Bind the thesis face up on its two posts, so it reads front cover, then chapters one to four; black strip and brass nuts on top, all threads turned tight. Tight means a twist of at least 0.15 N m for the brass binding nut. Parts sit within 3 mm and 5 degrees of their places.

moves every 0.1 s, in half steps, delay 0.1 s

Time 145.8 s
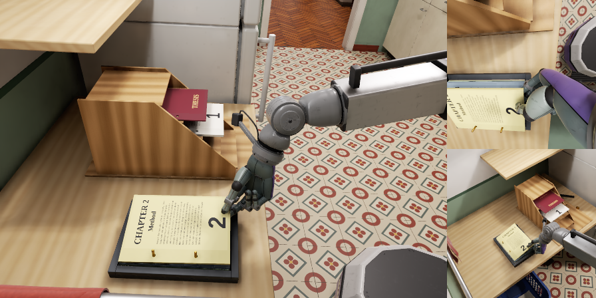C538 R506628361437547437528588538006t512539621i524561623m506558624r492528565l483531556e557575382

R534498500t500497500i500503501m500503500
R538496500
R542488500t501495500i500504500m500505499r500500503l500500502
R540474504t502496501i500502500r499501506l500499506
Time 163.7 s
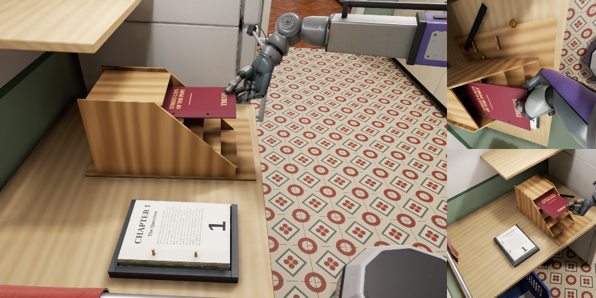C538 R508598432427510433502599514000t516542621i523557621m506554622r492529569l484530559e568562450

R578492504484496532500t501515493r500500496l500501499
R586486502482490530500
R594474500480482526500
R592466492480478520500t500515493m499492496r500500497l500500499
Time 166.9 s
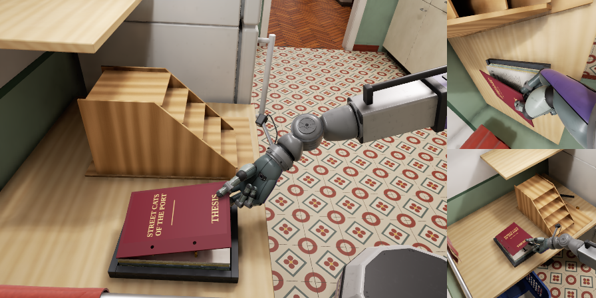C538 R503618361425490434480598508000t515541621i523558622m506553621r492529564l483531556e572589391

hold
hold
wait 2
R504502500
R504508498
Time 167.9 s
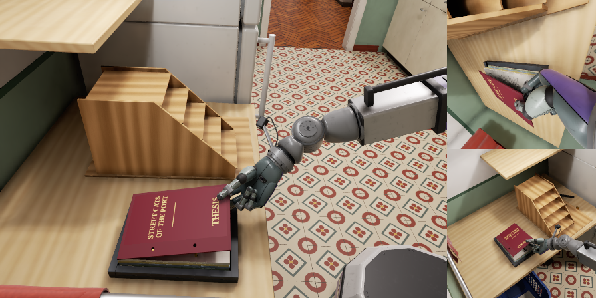C538 R503621361425492435481598509000t515541621i523558622m506553621r492529564l483531556e573589390

R502504502506500490500
R504500500508500486500
R504498500508500482500
R504500500510500482500
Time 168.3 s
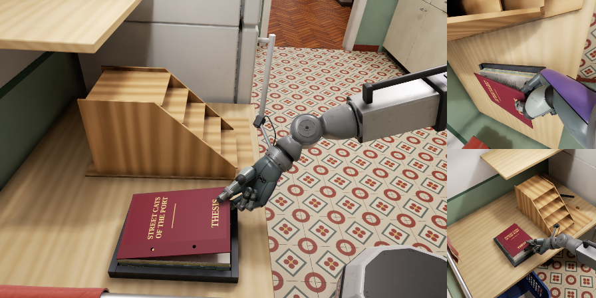C538 R504622361424501435490598514000t514542621i523558622m506553622r492529564l483531556e571588389

R502502502510502482500
R502504502512502480500
R502506500514502474500
R502508500516502470500t498514493m500493496
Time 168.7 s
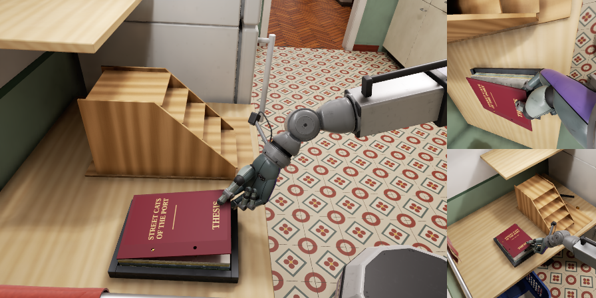C538 R504624361425516436503598521000t514542621i523558622m506554622r492529564l483531556e568583387

R502512502518502468500
R502512502518502470500
R500508502516500474500
R502506500512500480500
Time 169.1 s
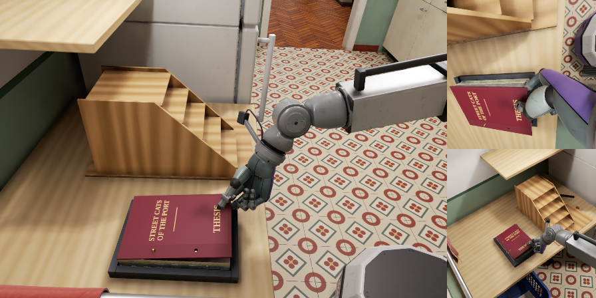C538 R504627362430539440524592532000t513541621i523558622m507554622r492529564l483531556e561577383

R502504502508500488500
R502500502
hold
hold
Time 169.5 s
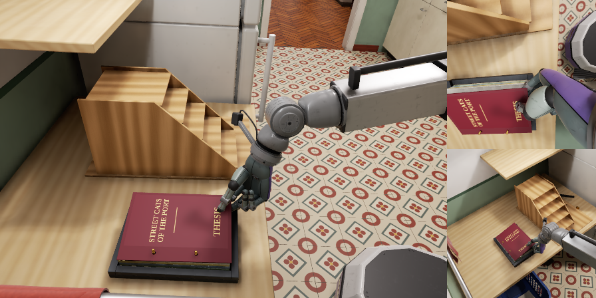C538 R504628361433546442530589535001t512541621i523558622m507555622r492529564l483531556e557576381

Rt501516493
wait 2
Rt501508497i500498499m499496498
R500496502t499500500i499500500m500499500r500500501
Rt500499500i500501500m500501500r500500501
R502496502t500499500i500501500r500500499
R512498500t500499500i501501500m500501500r500500499
R522498500i500502500m500501500
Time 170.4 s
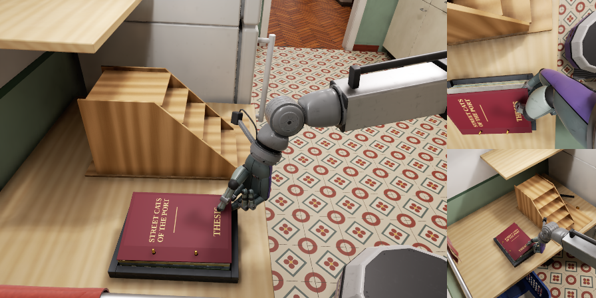C538 R504628362433547442530588536004t512539621i523559622m507556623r492529565l483531556e557575381

R532498500t500498499i500502500m500502499
R538498502t500499500i500501500m500501499
R542494502t501495500i500504500m500505499r500500501l500500501
R544486502t502491501i500509501m500509500r499501505l500500506
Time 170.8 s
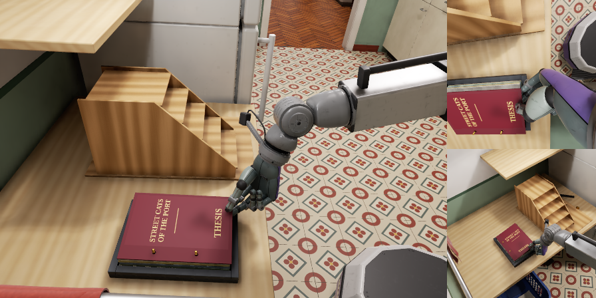C538 R510628362433547442530588536007t512537621i523561622m507559622r492529564l483531556e562575381

R550470504t502492501i500510501r499501506l500499507
R554458512504494500500i500507501m499504501l500501507
R534458546514480502500t501498500i500502500r500500506
R506466582524464506500t501499500i500499500r500500505l500501503
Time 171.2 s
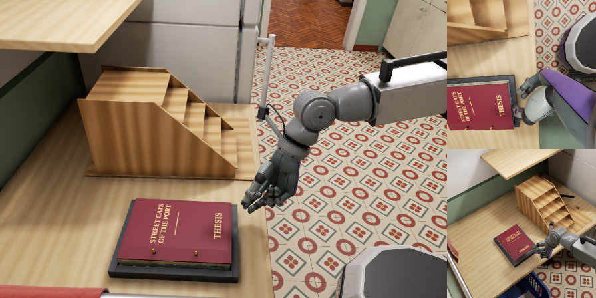C538 R519623362434547442530588537024t514529622i523571623m507567622r492530571l482530563e571571382

R486476608528454506500t501499500i500498500r500500505l500501502
R483484614530452504500i500498500r500502504l500501506
R485484616530452502500i500497500
R491484614530452500500
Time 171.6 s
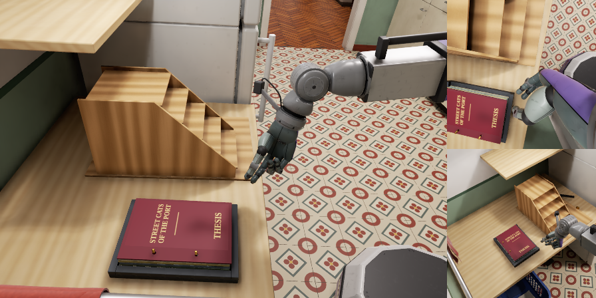C538 R519618381450556434513580558025t515528622i523570623m506567623r492530577l482532567e569565396

R499486614526454500500
R503486614526456498500
R509484614524456496500
R512484610522458496500
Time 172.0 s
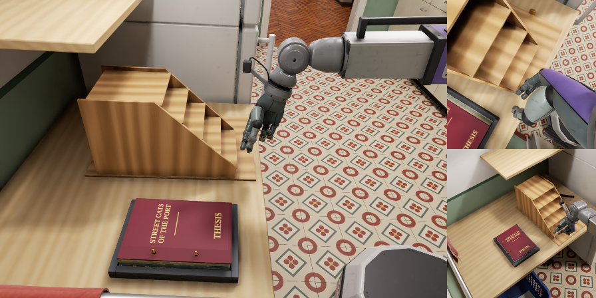C538 R519616404472569433492567573024t515528622i523567623m506567623r492532578l482532570e564561413

R518484610520458494500
R522482610520458494500
R526482608518458492500
R528482606516460492500
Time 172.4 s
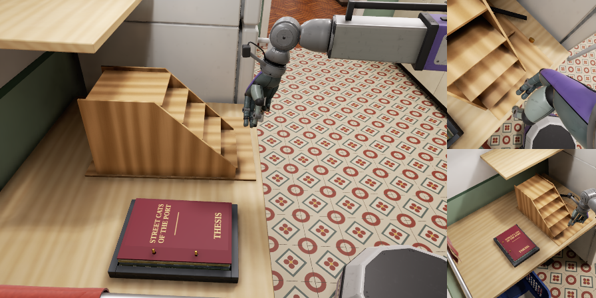C538 R523613426495579439472557577024t515528622i523567623m506567623r492532578l482532570e562557430

R532482606514462490500
R536480604514462490500
R536480594512464490500
R534482582510468490500
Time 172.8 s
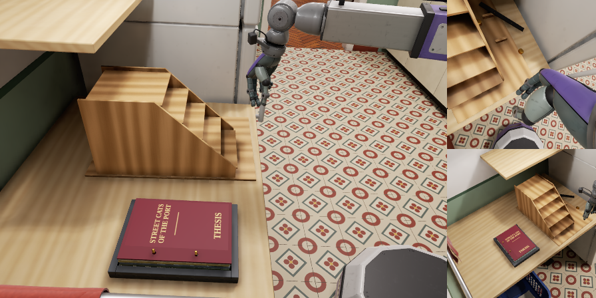C538 R530610448515584449455552572024t515528622i523567623m506567623r492532578l482532570e562553447

R528486560506478492500
R518490538504486496500
R510494518
R504498506
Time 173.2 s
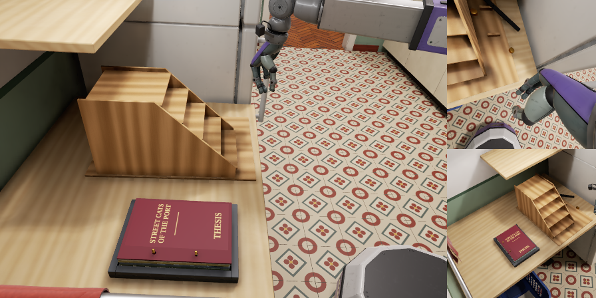C538 R536608461528585456445552566024t515528622i523567623m506567623r492532578l482532570e563550457

hold
hold
hold
B502501500
B510503500
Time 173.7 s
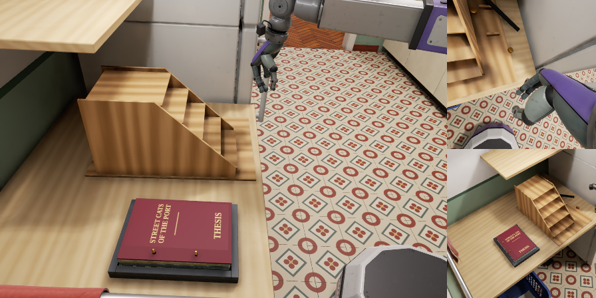C538 R536608462528586457445551566024t515528622i523567623m506567623r492532578l482532570e563550457

B522507500
B534511499
B543514499
B551516499
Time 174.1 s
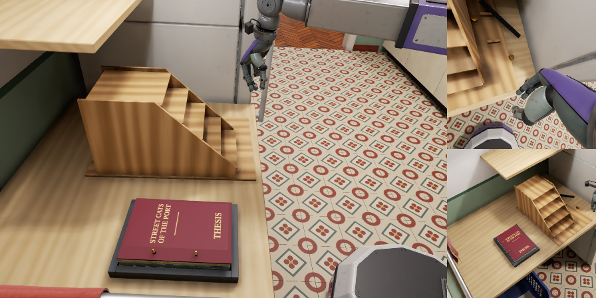C538 R526607463528586457445551566024t515528622i523567623m506567623r492532578l482532570e555550458

B557518499
B560519499
B560519499
B558518499
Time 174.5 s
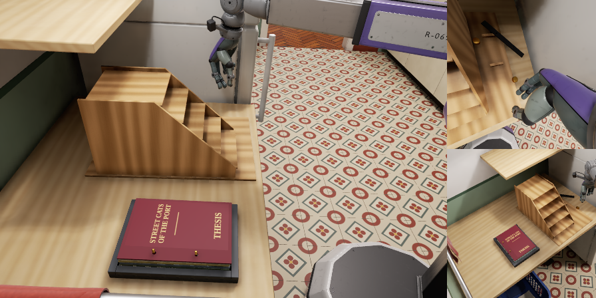C538 R501608466528586457445551566024t515528622i523567623m506567623r492532578l482532570e532550460

B554517499
B546515499
B537512499
B526508500
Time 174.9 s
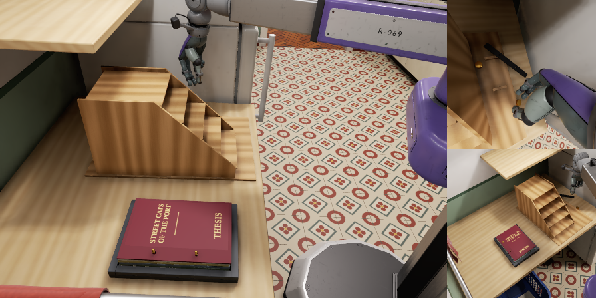C538 R480608468528586457445551566024t515528622i523567623m506567623r492532578l482532570e509550463

B514504500
hold
hold
hold
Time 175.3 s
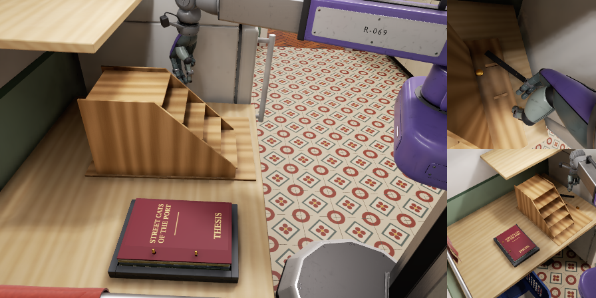C538 R475608469528586457445551566024t515528622i523567623m506567623r492532578l482532570e502550464

hold
R492506504t500498500i500501500m500502500
R486516506
R472534510498498498500
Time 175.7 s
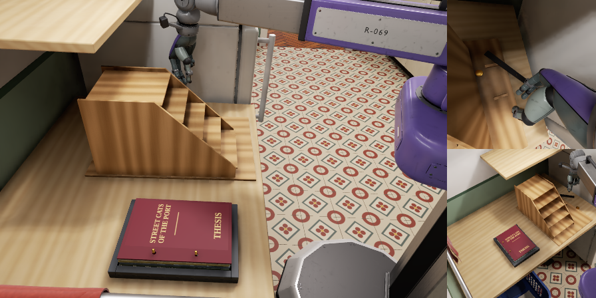C538 R474609469528586457445551566025t515527622i523568623m506567623r492532578l482532570e501551464

R462552512496498498500
R452564514496498498500
R450564512496498498500
R448552510496496498500
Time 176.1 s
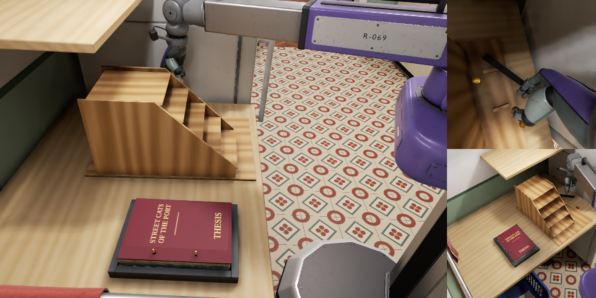C538 R465620471530584455445554564027t515526622i523568623m506569623r492532578l482532570e493559468

R446538508496496498500
R444526508498498498500
R446516506498498498500
R456508506
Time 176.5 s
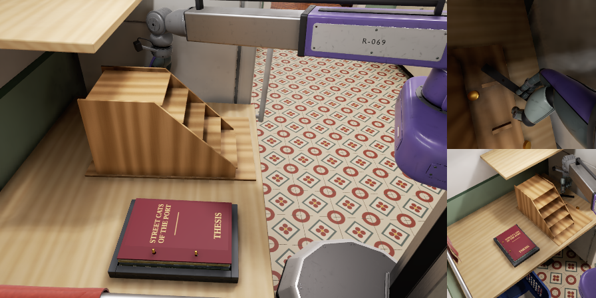C538 R454627473533582454445557561027t515526622i523568623m506569623r492532578l482532570e480567471

R468502504
R484500502500500500500
hold
hold
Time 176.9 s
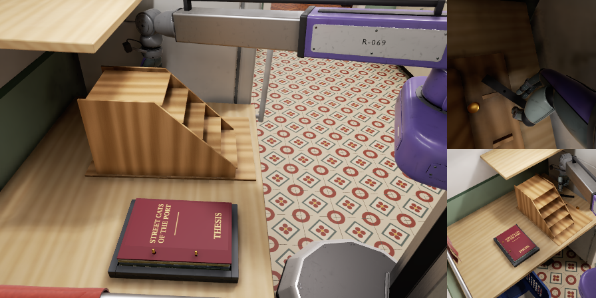C538 R448628474535581453445558561027t515526622i523568623m506569623r492532578l482532570e472568473

hold
hold
R504498500502500506500
R506500500508502512500
R508502500512502520500
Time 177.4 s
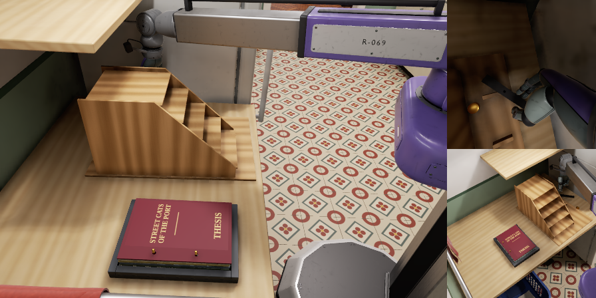C538 R448629474533583454444556561027t515526622i523568623m506569623r492532578l482532570e473568472

R508506498516502526500
R510508498518502528500
R510508496520504528500
R510508496520504530500
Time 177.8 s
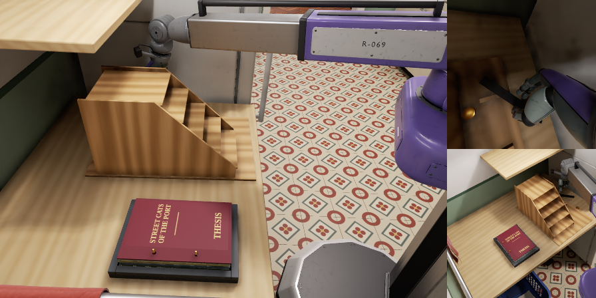C538 R449630474517592464437539568027t515526622i523568623m506569623r492532578l482532570e482570467

R510508498520502530500
R510512498516502526500
R508514498512502520500
R504516498
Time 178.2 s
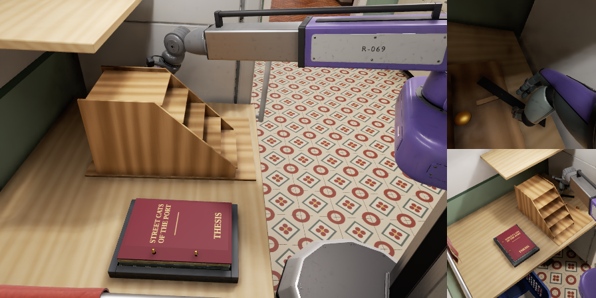C538 R450633474499597475433518572027t515526622i523568623m506569623r492532578l482532570e494575460

R504516500
R502510502
R502502502
hold
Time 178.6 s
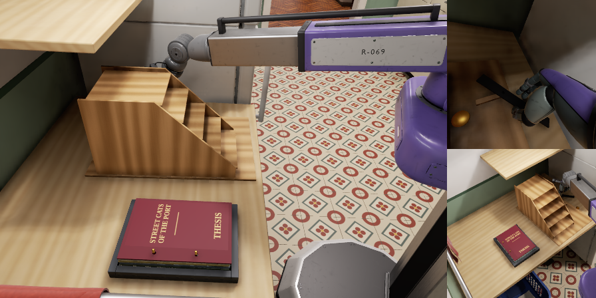C538 R450636474496597477433515573027t515526622i523568623m506569623r492532578l482532570e496578458

Rt500504500i500497500m500497500
Rt500505500i500496500m500495500
Rt500505500i500496500m500495500
Rt500504500i500495500m500495500
Rt500504500i500495499m500495500
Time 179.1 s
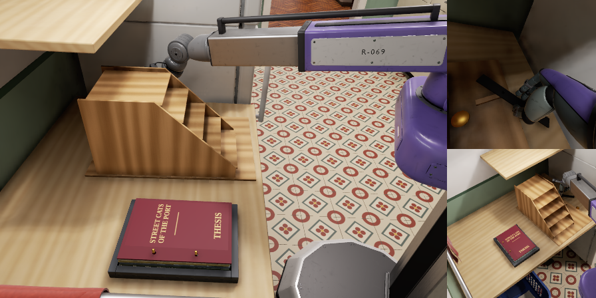C538 R450636474496597477433515573018t515531622i523564623m506564623r492532578l482532570e496578458

Rt500504500m500495500
Rt500504500i500497499m500495500
Rt500504500i500499500m500495500
Rt500499500i500501501m500495500
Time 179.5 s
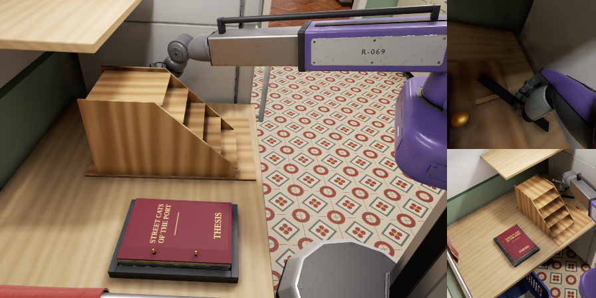C538 R450636474496597477433515573009t515535622i523559622m506558623r492532578l482532570e496578458

Rm500495500
Ri500499500m500500499
Ri500497499
Ri500496499
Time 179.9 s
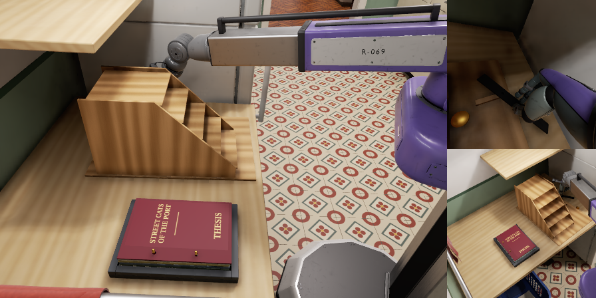C538 R450636474496597477433515573009t515533622i524560622m506555623r492532578l482532570e496578458

hold
Ri500502501
Ri500502501
hold
Ri500496499
hold
Ri500496499
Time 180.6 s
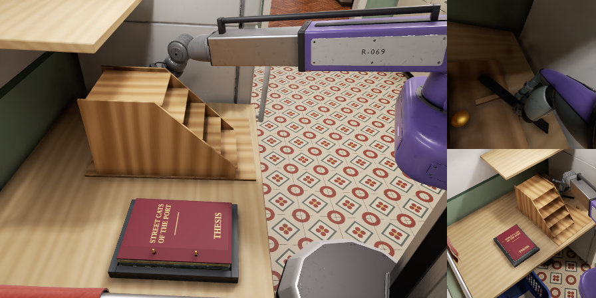C538 R450636474496597477433515573008t515534622i524557622m506556622r492532578l482532570e496578458

Ri500497499
Rt500503499i500501500
Rt501508498i500499500m500498499r500499498l500500499
Rt500504500i500499500m500498501r500500499l500500501
Rt500500501i500504501m500501500
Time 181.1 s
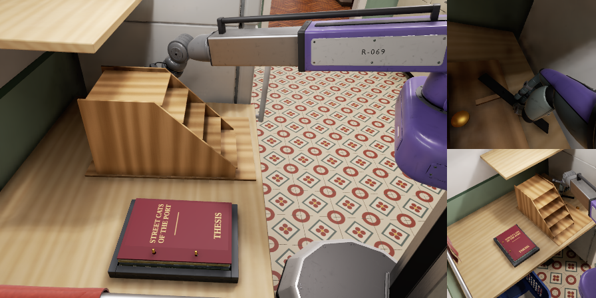C538 R450636474496597477433515573006t515535622i524555621m506557623r492532578l482532570e496578458

Rt500499500i500501500
Ri500498499m500500499
Rt500506498m500496499l500501500
Rt501511497i499496499m500494498r500499496l501500497
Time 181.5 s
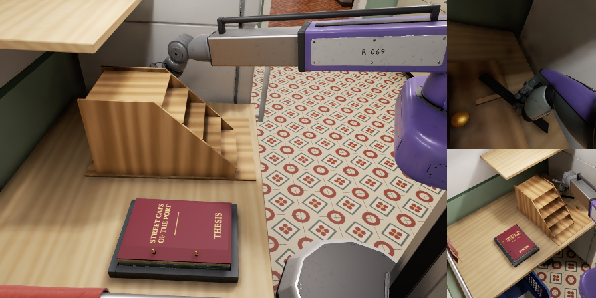C538 R450636474496597477433515573006t515535622i524555621m506557623r492532578l482532571e496578458

Rt501514495i499496499m499492497l502499496
Rr500499496l502499496
Rr500499496l502499496
Rr500499496l501499496
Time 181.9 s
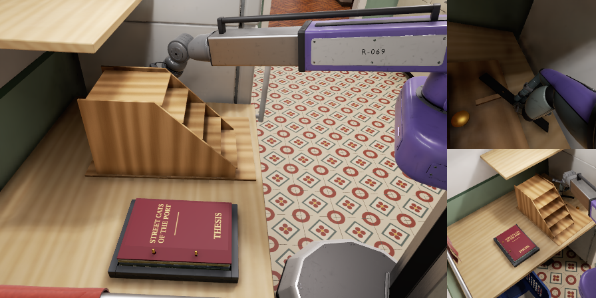C538 R450636474496597477433515573002t515537622i523550620m506559624r492531575l483531567e496578458

Rr500499496l501499496
Rr500499496l501499496
Rr500499496
Rr500499496l500500498
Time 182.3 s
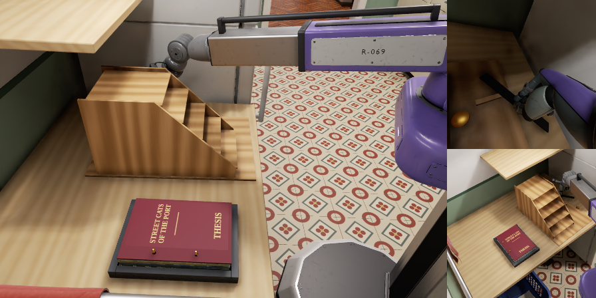C538 R450636474496597477433515573001t515538621i523549619m506559624r492530571l484530561e496578458

Rr500499496
hold
Rt501511496r499500497l500501499
Rt501506497i500504501m500495497r499500500l500501502
Rt500497500i501511503m500502499r499501506l500501507
Rt500491500i501516503m500507499l500500509
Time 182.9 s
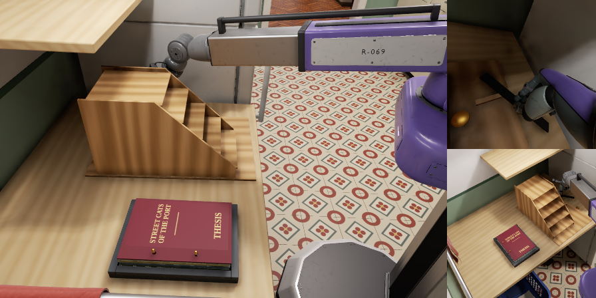C538 R450636474496597477433515573002t515538621i523551620m506559624r492529567l483530559e496578458

Rt500489501i501514502m500508499l500502509
Rt500492501i500508501r500501503l500502506
Rr500501503l500502504
Rr500501503
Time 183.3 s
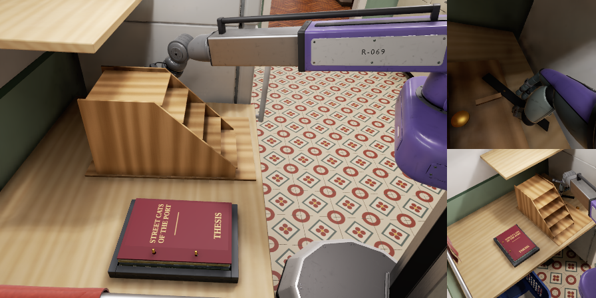C538 R450636474496597477433515573024t515528622i524567623m506567622r492530575l482532568e496578458

R502496500l500501502
R502490500
R502480500
R502468500t500501500
R502460500
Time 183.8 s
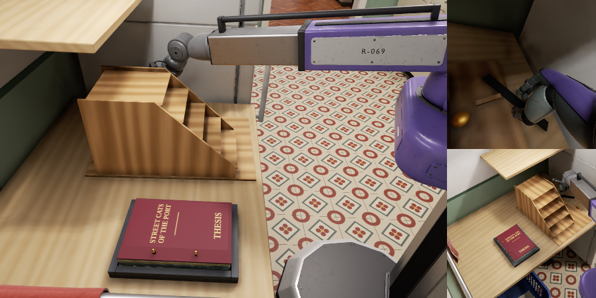C538 R450634474496597477433515573025t515527622i524567623m506568622r491531578l482532570e496577458

R504464500
R502472500
R502484500
hold
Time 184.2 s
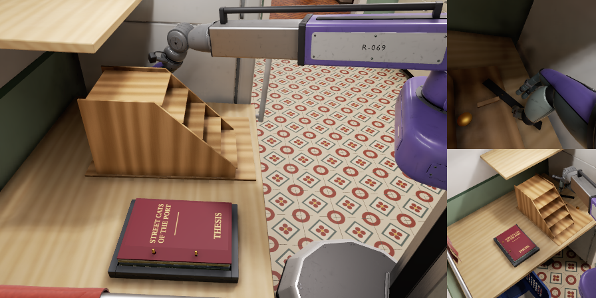C538 R450628474496597477433515573024t515528622i524567623m506568622r491531578l482532570e496571458

hold
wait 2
R502496502500502496500
R500494502496504490500
R498494504492506482500
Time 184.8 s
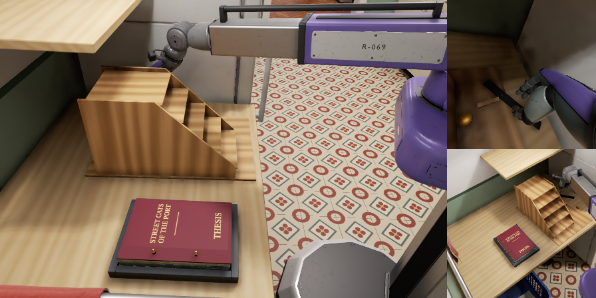C538 R450627474497597477433515573024t515528622i524567623m506568622r491531578l482532570e496571458

R496496506488508476500
R494500506486508472500
R494506506486508472500
R496510504488506480500
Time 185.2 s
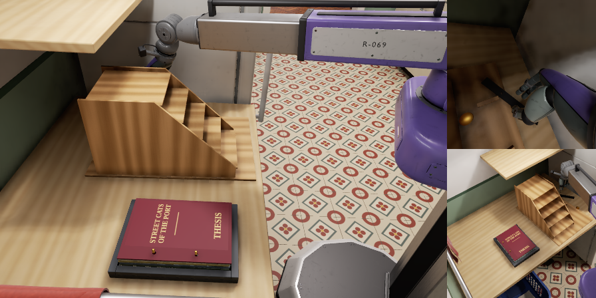C538 R449627474510595469441530574024t515528622i524567623m506568622r491531578l482532570e487568462

R500510504492504486500
R502506502
hold
hold
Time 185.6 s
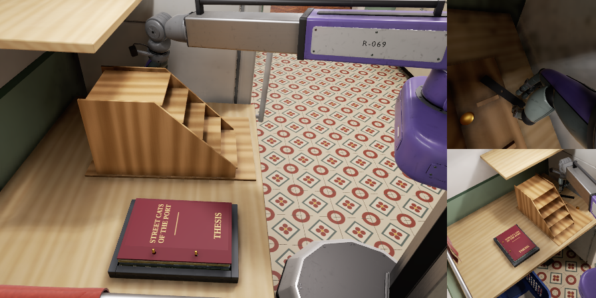C538 R449629475519591463447541574024t515528622i524567623m506568622r491531578l482532570e480569465

R502498500500500500500
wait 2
R502508502498500498500
R500520502494500496500
R500530502492498496500
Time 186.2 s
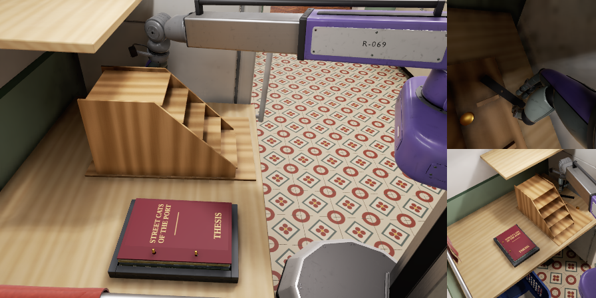C538 R449630475520591463447542574024t515528622i524567623m506568622r491531578l482532570e480569465

R500532502494498496500
R502526500
R502520500
hold
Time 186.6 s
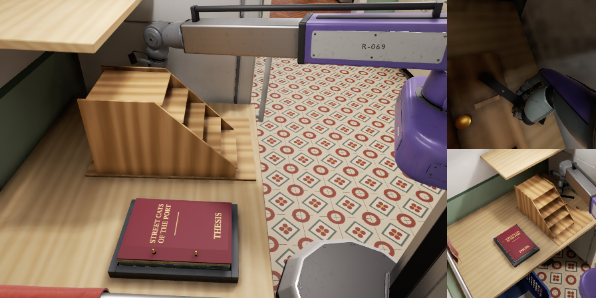C538 R449636475523589460448546572024t515528622i524567623m506568622r491531578l482532570e478575468

R502504500
R502498500
Rt500504500i500495500m500498501
Rt500505500i500494500m500496501
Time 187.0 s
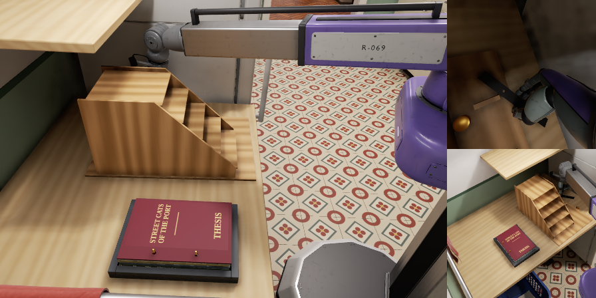C538 R449638475523589460448546572024t515528622i524567623m506567622r491531578l482532570e478576468

Rt500505500i500494499m500496500
Rt500505500i500495499m500494500
Rt500504500m500494500
Rt500504500m500495500
